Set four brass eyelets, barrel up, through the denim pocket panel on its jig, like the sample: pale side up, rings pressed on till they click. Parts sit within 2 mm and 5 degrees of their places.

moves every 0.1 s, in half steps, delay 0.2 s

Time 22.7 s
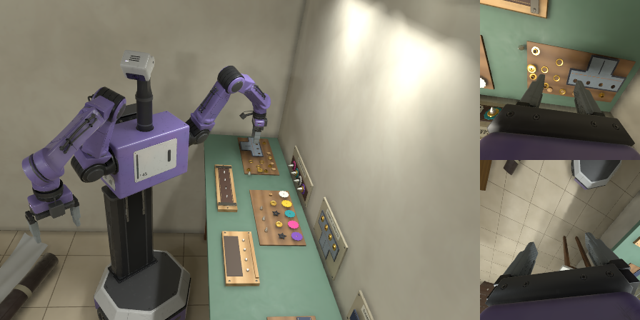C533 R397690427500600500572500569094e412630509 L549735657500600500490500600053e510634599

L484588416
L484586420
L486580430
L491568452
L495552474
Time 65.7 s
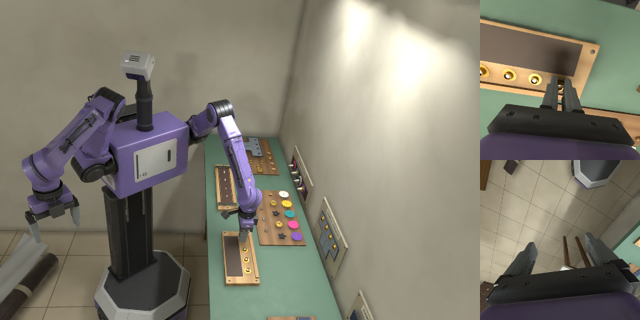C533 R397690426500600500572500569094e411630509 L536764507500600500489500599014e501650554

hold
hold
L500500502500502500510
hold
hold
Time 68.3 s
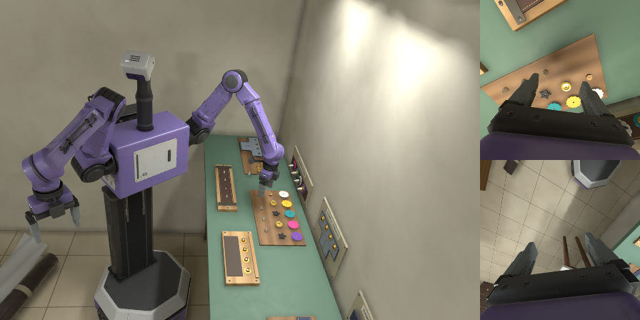C533 R398690427500600500572500569094e411630509 L562750576500600499553501585080e512635609

L519500646502536500500e478488494
L513498646502536498500e484490492
L509498646502538498500e490494496
L503498648502538498500e496498502
L499498648502538498500e500502508
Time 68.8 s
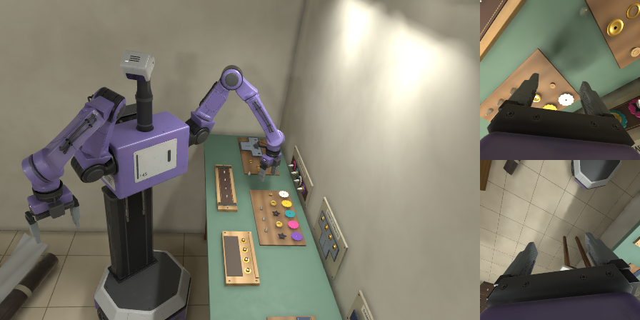C533 R397690426500600500572500569094e411630509 L565750605500600499573501568080e508634611

L493498648502536500500e504504514
L487498648502536500500e508506518
L483498646502536500500e512510522
L481498646502536498500e513512526
L481498646502538498500e517516530
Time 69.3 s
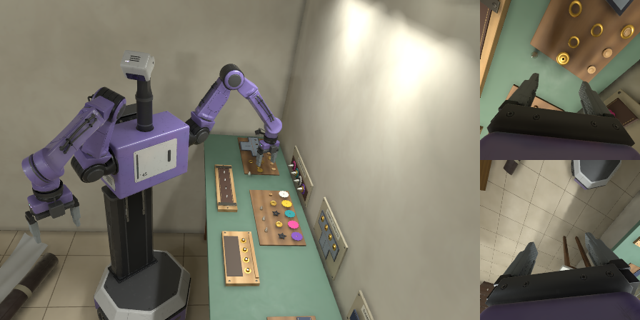C533 R397690426500600500572500569094e411630509 L564750635500600499588501547080e509635615

L479500646502538500500e521522534
L479500646502538500500e525526539
L479504642502536500500e529532541
L481524626502532500500e537542543
L486546604502526500500e545550539
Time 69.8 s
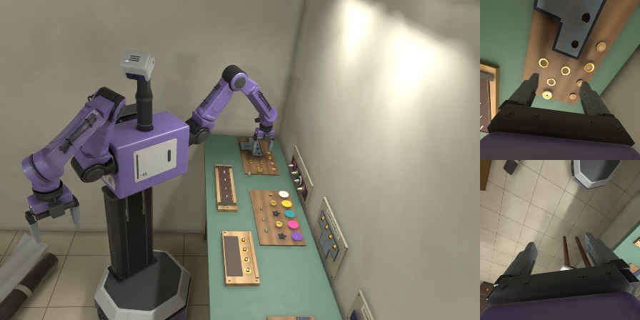C533 R397690427500600500572500569094e411630509 L560750664500600499597500523080e513639623

L490558568e545548525
L495554536502508500500e542540511
L500536512e528524501
L500518502e514512496
Le504504498
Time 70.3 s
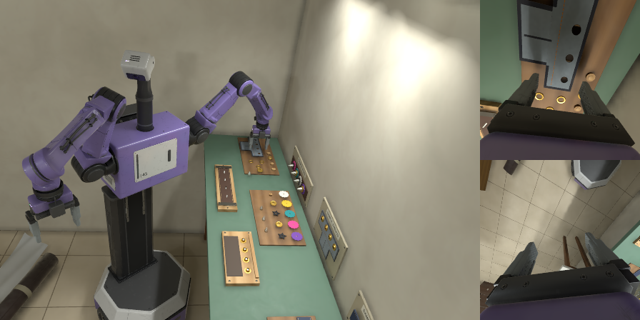C533 R398690427500600500572500569094e411630509 L558759678499600500599501511080e521648628

hold
hold
hold
hold
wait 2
L500512498e512508496
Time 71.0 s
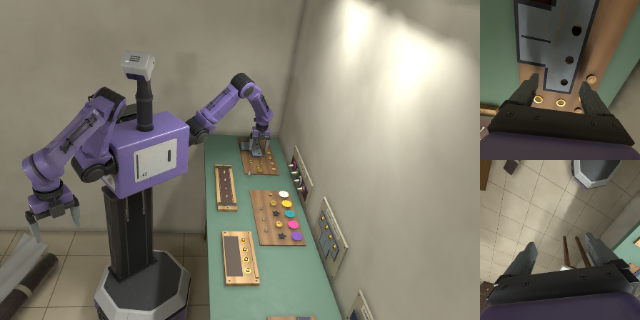C533 R398690427500600500572500569094e411630509 L558760678500600500599500511080e522648628

L500526498e520516494
L500536498e526522495
L500536500e522522496
L500524500e514516498
L498512500e508508500
Le502502500
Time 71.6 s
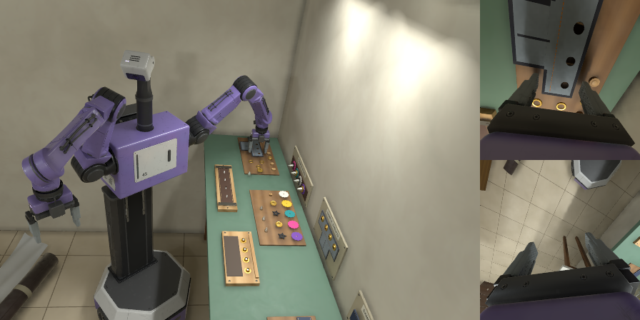C533 R398690427500600500572500569094e411630509 L558765678499600500599501511080e526652627

L498500500500500498460
L500500500500500498460
L500500500500500500460
L500500500500500500490
L500500500500500500490
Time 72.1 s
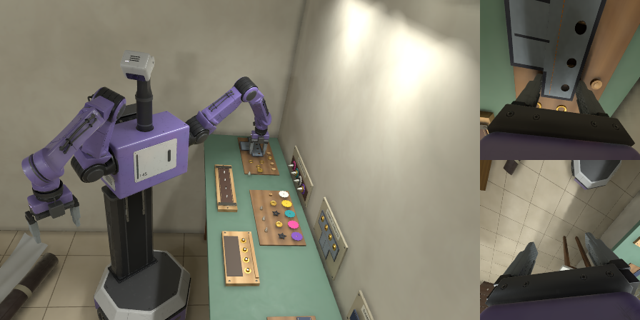C533 R397690426500600500572500569094e411630509 L558766678500600500599500511066e526652627

L500500500500500500490
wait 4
L500480500e502492484
L500456496e503484464
L502422484e501472434
L505402462e490460416
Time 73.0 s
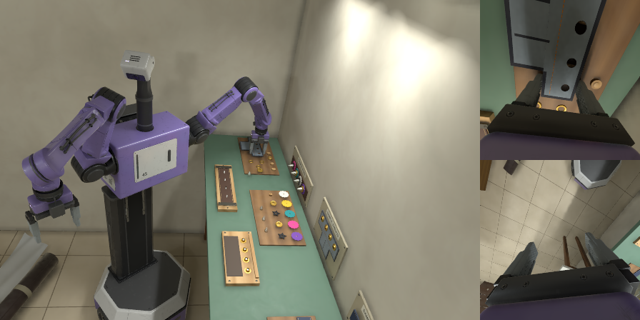C533 R398690427500600500572500569094e412630509 L558764678500600500599500511066e526651625

L512406426e480454404
L514428394e474456399
L517458370e474464399
L519482358e474474401
L521496354e474480405
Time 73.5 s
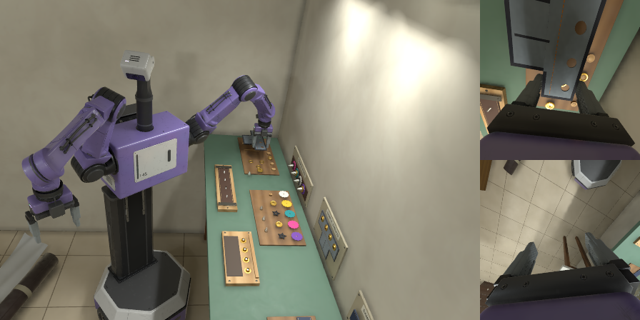C533 R397690426500600500572500569094e412630509 L560748663500600501599500511066e523643607

L521500352e472486409
L519500352e470490411
L517500352e466494413
L515500350e462498415
L511502350e458500417
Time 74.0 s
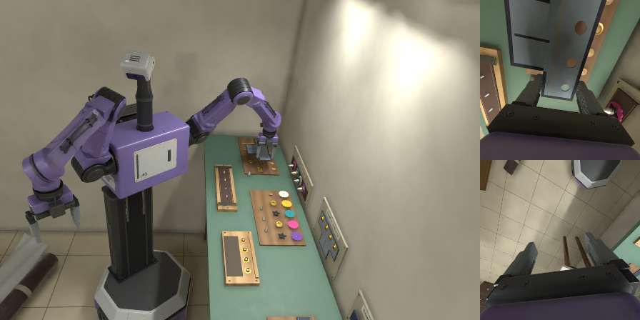C533 R398690427500600500572500569094e412630509 L564747634500600501599500511066e517640588

L507502350e456502421
L503502350
L499500350
L495500350
L491500350
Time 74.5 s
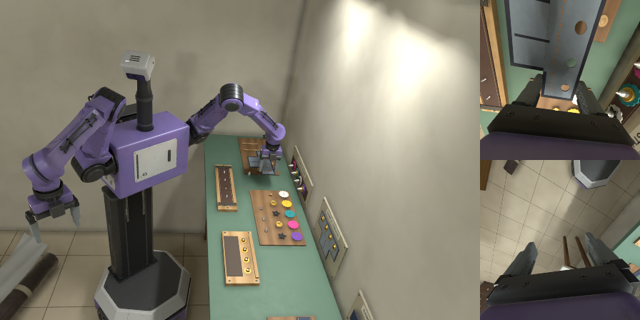C533 R398690426500600500572500569094e412630509 L566747604500600501599500511066e508641571

L487500350
L483500352498500498500e449498469
L481500352e456490489
L477498351e468484507
L475498351e478484512
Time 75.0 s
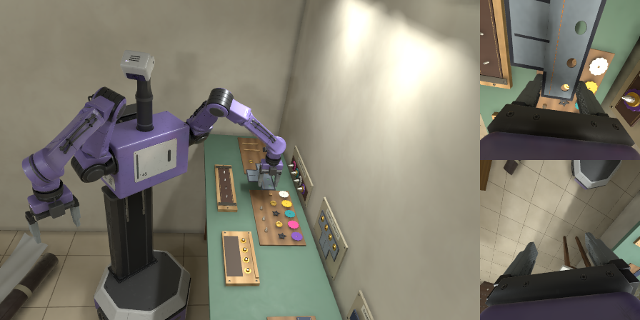C533 R398690426500600500572500569094e412630509 L563748574501600501599499511066e497641562

L473498351e486488512
L469498353500502498500e494492508
L467498353e502498504
L465496353e502504494
L465498353498500498500e508510488
